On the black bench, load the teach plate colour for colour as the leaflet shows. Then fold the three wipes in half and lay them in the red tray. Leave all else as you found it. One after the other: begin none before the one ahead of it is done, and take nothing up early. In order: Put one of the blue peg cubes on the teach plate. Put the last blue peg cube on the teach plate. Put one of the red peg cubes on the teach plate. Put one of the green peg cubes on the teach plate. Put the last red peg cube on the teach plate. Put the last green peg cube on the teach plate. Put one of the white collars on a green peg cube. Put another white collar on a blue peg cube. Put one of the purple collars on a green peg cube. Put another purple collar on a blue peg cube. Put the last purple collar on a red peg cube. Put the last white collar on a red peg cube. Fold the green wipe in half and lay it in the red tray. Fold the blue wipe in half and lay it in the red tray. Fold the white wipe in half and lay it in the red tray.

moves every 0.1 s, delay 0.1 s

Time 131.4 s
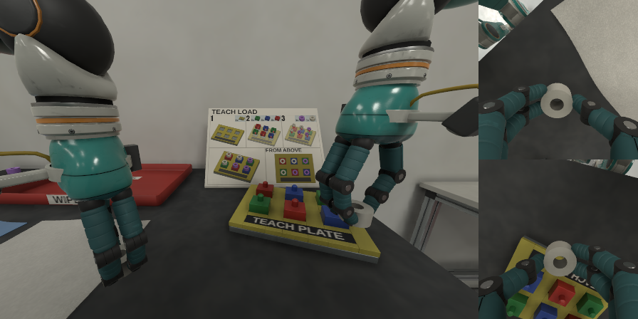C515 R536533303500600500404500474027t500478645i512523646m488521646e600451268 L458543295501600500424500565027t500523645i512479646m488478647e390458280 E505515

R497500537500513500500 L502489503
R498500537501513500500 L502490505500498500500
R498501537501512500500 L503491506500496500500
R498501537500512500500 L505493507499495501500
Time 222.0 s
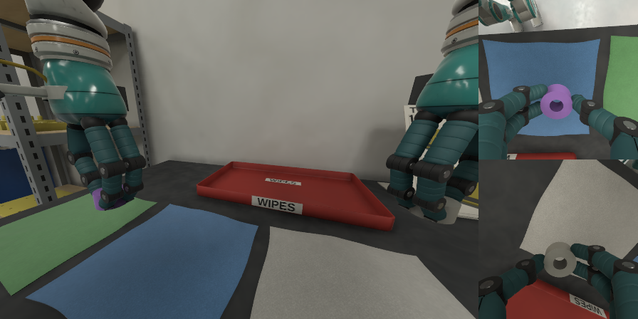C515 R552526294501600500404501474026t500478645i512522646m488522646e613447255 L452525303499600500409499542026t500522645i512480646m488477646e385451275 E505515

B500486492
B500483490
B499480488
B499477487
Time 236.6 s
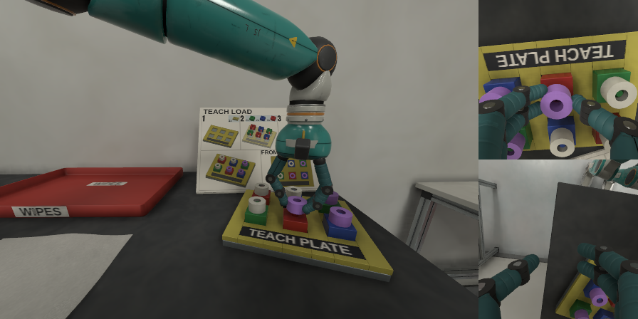C515 R574526287500600500403500474043t500469645i512530647m488530646e625449234 L523542324500600500408500540026t500522645i512480646m488477646e456468295 E505515

L500505500
L500505500
L500504500
L500504500
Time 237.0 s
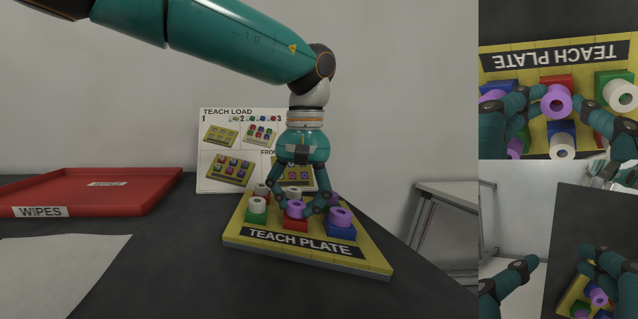C515 R574526287500600500403500474043t500469645i512530647m488530646e625449234 L523544324500600500408500540026t500522645i512480646m488477646e457469295 E505515

L500504500
L500503500
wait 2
Lt500492498i500506498m500508498
Lt500499500i500500501m500500501
Lt500501500i500499500m500498500
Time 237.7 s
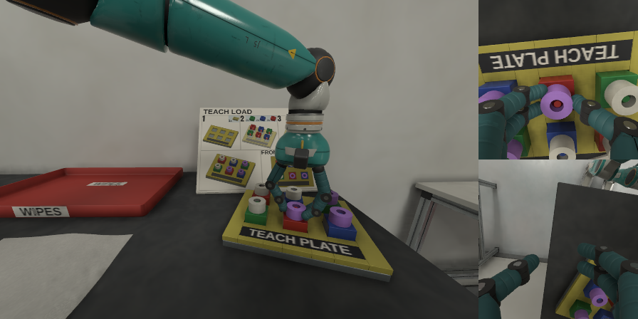C515 R574526287500600500403500474043t500469645i512530647m488530646e625449234 L523545324500600500408500540027t500523645i512480646m488477646e457470295 E505515

Lt500502500i500497500m500497500
Lt500503500i500496500m500497500
Lt500506500i500493500m500494500
L500500500t500506500i500493500m500496500
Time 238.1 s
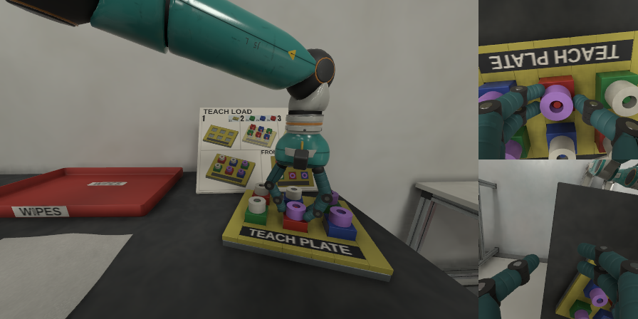C515 R574526287500600500403500474043t500469645i512530647m488530646e625449234 L523545324500600500408500540033t500525645i512477646m488474647e457470295 E505515

hold
hold
hold
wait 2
Rt500491500i500509500m500509500 L500491500t500508500i500492500m500491500
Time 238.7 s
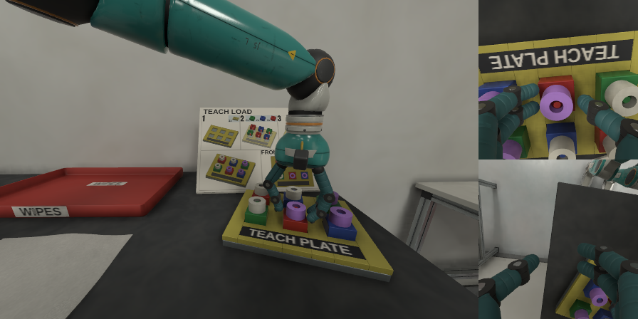C515 R574526287500600500403500474043t500469645i512530647m488530646e625449234 L523545324500600500408500540044t500531646i512470646m488470647e457470295 E505515

Rt500489500i500511500m500511500 L500481500t500511500i500489500m500489500
Ri500509500 L500469500t500509500i500491500
L497464499
L487467496500499500500
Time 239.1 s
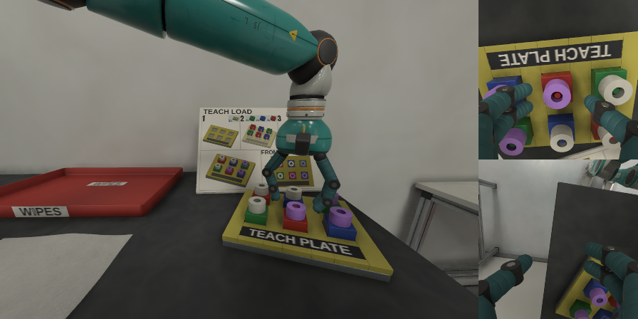C515 R574526287500600500403500474062t500460645i512539647m488539646e625449234 L523537324500600500408500540062t500540646i512461646m488461647e456466294 E505515

L475476492499498500500
L466487490499497500500
L461495489
L460500488499498501500
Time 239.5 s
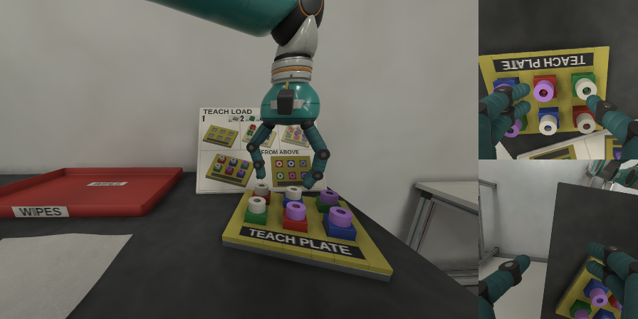C515 R574526287500600500403500474064t500459645i512540647m488540646e625449234 L514526321500600500407500538065t500541646i512460646m488460647e444458295 E505515

L460500487499497501500
L460500487499497500500
L460499488499497500500
L460499488
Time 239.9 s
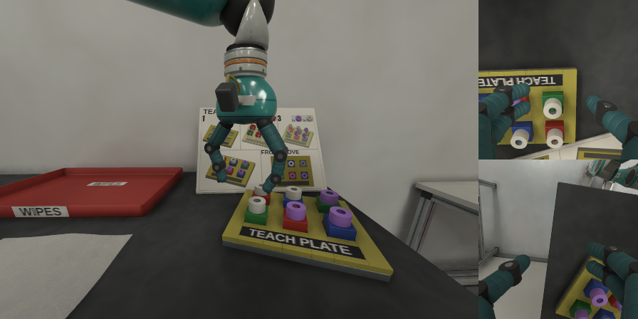C515 R574526287500600500403500474065t500459645i512540647m488540646e625449234 L496526315500600501406500534065t500541646i512460646m488460647e426455294 E505515

L460499488500498500500
L461500488499497500500
L460500488499497501500
L461500488499498501500e464493482
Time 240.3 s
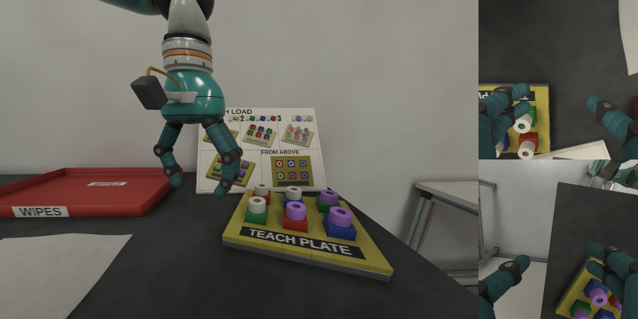C515 R574526287500600500403500474065t500459645i512540647m488540646e625449234 L480526311501600501405500531065t500541646i512460646m488460647e408453289 E505515

L461499488499498500500
L464498489500498500500
L468499490500498500500
L475500492499498501500
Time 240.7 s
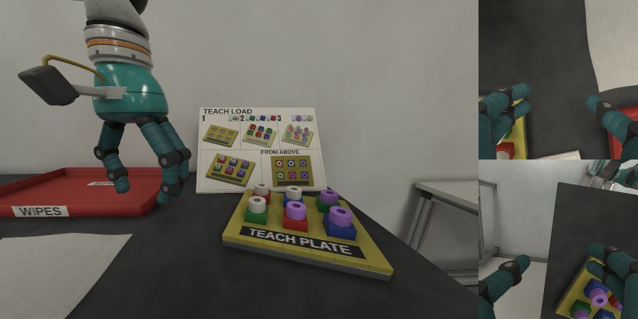C515 R574525287500600500403500474065t500459645i512540647m488540646e625449234 L461525305500600501404500528065t500541646i512460646m488460647e393451280 E505515

L483500495
L491500498500499500500
hold
hold
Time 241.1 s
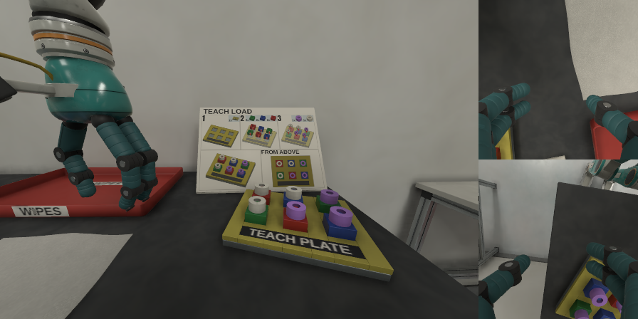C515 R574525287500600500403500474065t500459645i512540647m488540646e625449234 L453525302500600500403500525065t500541646i512460646m488460647e386451275 E505515

hold
hold
B500501500
B500503501
B500505502
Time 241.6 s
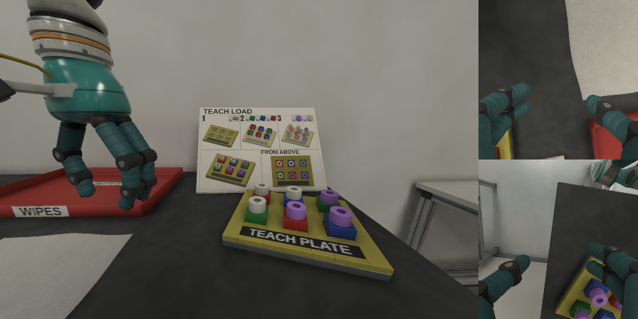C515 R574526287500600500403500474065t500459645i512540647m488540646e625449234 L453525302500600500403500525065t500541646i512460646m488460647e386451275 E505515

B500507503
B500509503
B499511504
B499512505
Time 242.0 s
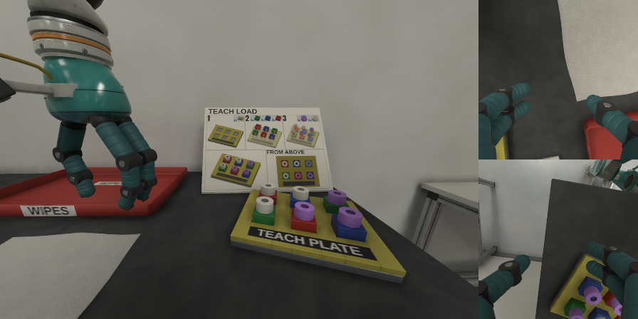C515 R574525287500600500403500474065t500459645i512540647m488540646e625449234 L453525302500600500403500525065t500541646i512460646m488460647e386451275 E505515

B500513505
B500515505
B500517506
B500518507
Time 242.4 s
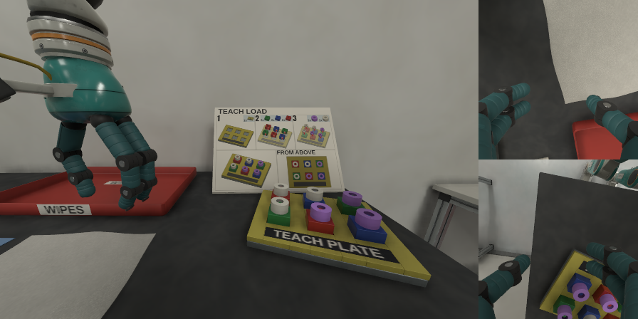C515 R574526287500600500403500474065t500459645i512540647m488540646e626449234 L453525302500600500403500525065t500541646i512460646m488460647e387451275 E505515

B499520508
B499522508
B499523509
B499524509
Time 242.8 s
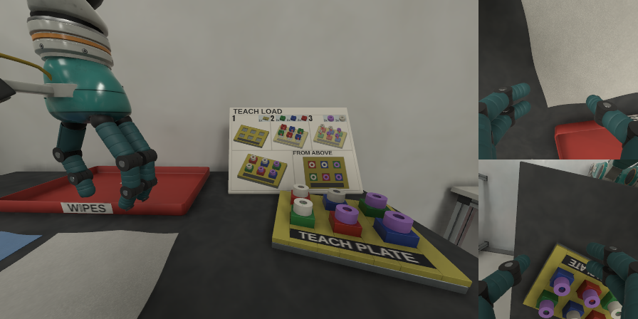C515 R574525287500600500403500474065t500459645i512540647m488540646e627449234 L453525302500600500403500525065t500541646i512460646m488460647e387451275 E505515

B499525510
B500527510
B500528511
B499530511
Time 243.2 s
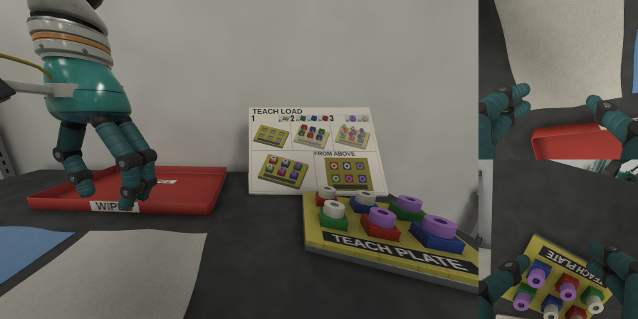C515 R574525287500600500403500474065t500459645i512540647m488540646e627449234 L453525302500600500403500525065t500541646i512460646m488460647e387451275 E505515

B499531511
B499531512
B499532513
B499534513
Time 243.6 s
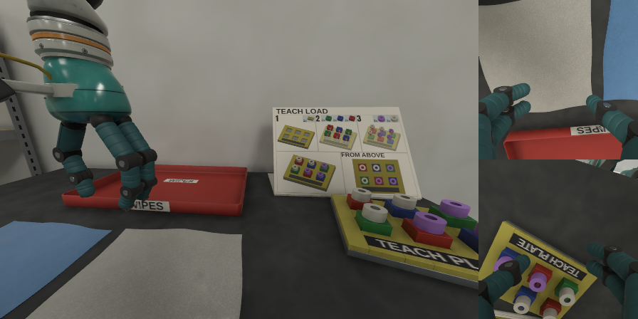C515 R574525287500600500403500474065t500459645i512540647m488540646e627449233 L453525302500600500403500525065t500541646i512460646m488460647e388451276 E505515

B499535513
B499536513
B499536513
B499537514
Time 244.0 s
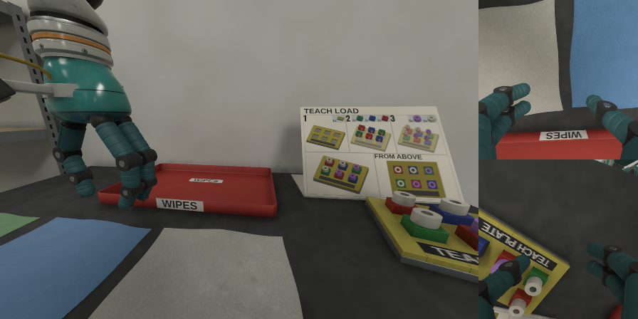C515 R574525287500600500403500474065t500459645i512540647m488540646e628449233 L453525302500600500403500525065t500541646i512460646m488460647e388451275 E505515

B499538515
B498539515
B498539514
B499539514
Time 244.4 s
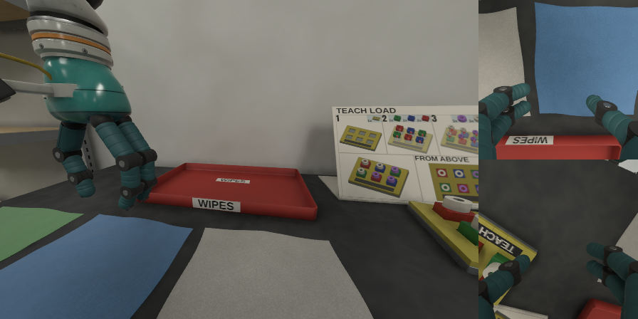C515 R574526287500600500403500474065t500459645i512540647m488540646e628449233 L453525302500600500403500525065t500541646i512460646m488460647e388451275 E505515

B499539515
B499540515
B499540515
B499540515
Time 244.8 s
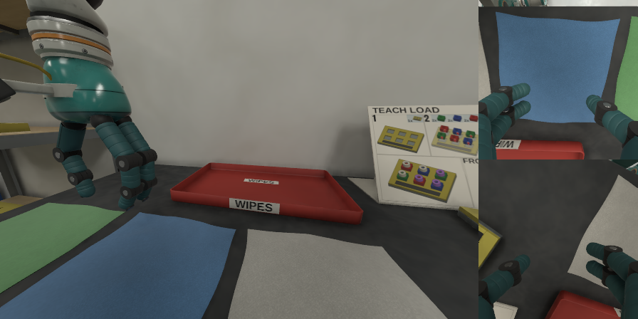C515 R574526287500600500403500474065t500459645i512540647m488540646e628449233 L453525302500600500403500525065t500541646i512460646m488460647e388451275 E505515

B498541516
B498541516
B499540515
B499540515
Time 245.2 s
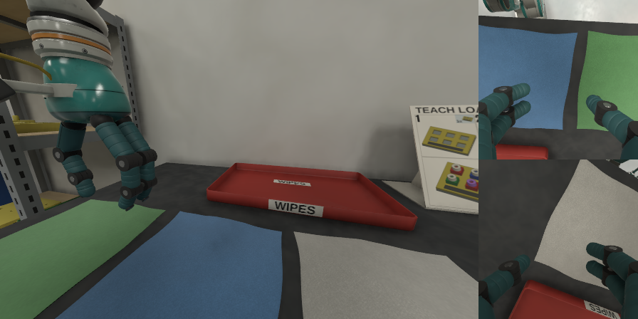C515 R574525287500600500403500474065t500459645i512540647m488540646e628449233 L453525302500600500403500525065t500541646i512460646m488460647e388451276 E505515

B499540515
B499540515
B498539515
B498539515
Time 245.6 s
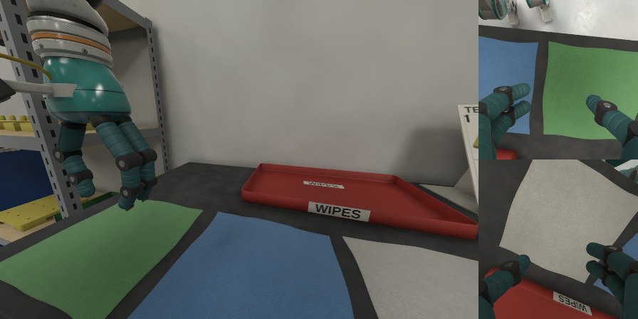C515 R574525287500600500403500474065t500459645i512540647m488540646e628449233 L453525302500600500403500525065t500541646i512460646m488460647e388451276 E505515

B499538514
B499538514
B499537514
B499536514
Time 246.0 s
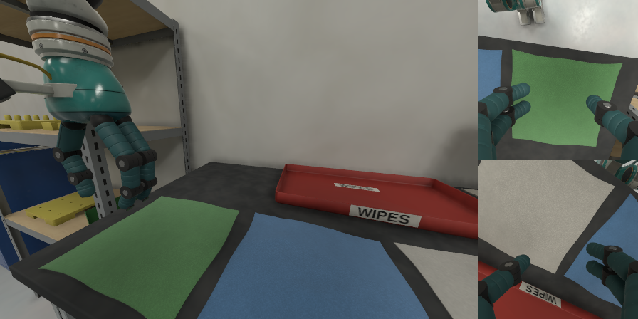C515 R574525287500600500403500474065t500459645i512540647m488540646e625449234 L453525302500600500403500525065t500541646i512460646m488460647e386451275 E505515

B499536513
B499535513
B499534513
B499532513
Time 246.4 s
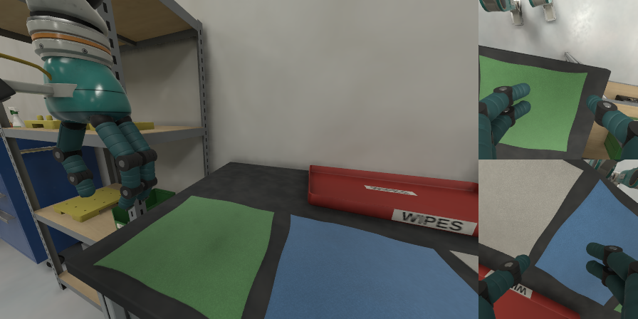C515 R574525287500600500403500474065t500459645i512540647m488540646e627449233 L453525302500600500403500525065t500541646i512460646m488460647e388451275 E505515

B499531512
B499531511
B499530511
B499528511
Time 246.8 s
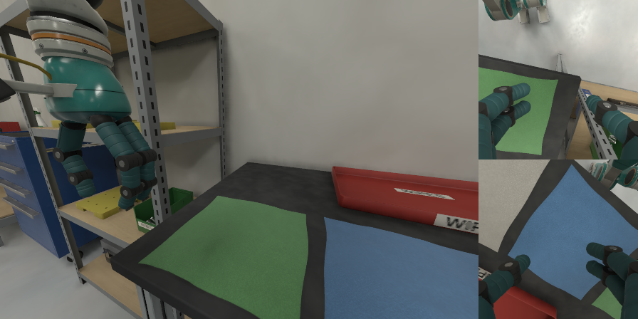C515 R574526287500600500403500474065t500459645i512540647m488540646e627449234 L453525302500600500403500525065t500541646i512460646m488460647e387451275 E505515

B499527510
B499526510
B500524509
B500523509
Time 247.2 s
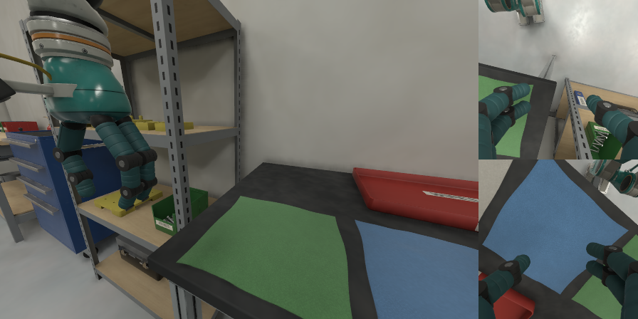C515 R574525287500600500403500474065t500459645i512540647m488540646e627449234 L453525302500600500403500525065t500541646i512460646m488460647e387451275 E505515

B499522508
B499520507
B500518507
B500517507
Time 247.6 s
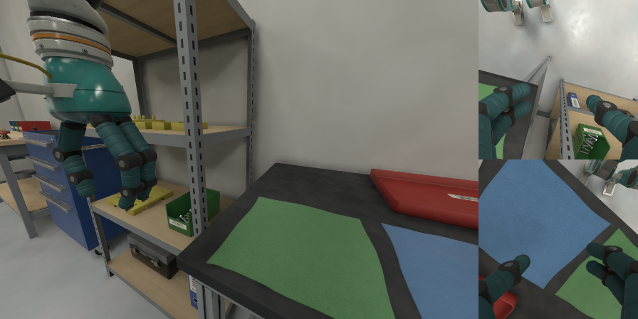C515 R574525287500600500403500474065t500459645i512540647m488540646e625449234 L453525302500600500403500525065t500541646i512460646m488460647e386451275 E505515

B500515506
B499513505
B499512504
B500511504
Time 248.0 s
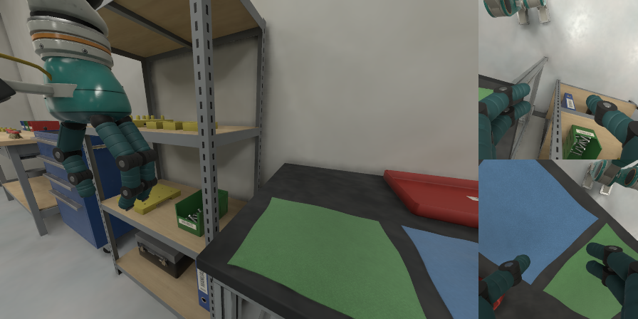C515 R574525287500600500403500474065t500459645i512540647m488540646e626449234 L453525302500600500403500525065t500541646i512460646m488460647e387451275 E505515

B500509503
B500507503
B500505502
B500503501
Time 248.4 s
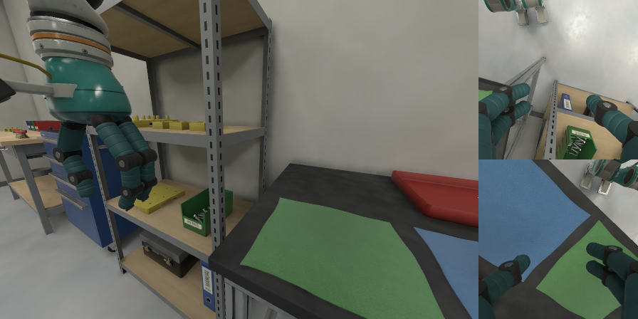C515 R574525287500600500403500474065t500459645i512540647m488540646e626449234 L453525302500600500403500525065t500541646i512460646m488460647e386451275 E505515

hold
hold
R500500501 L502500500
R498502506500502500500 L509502499500501500500
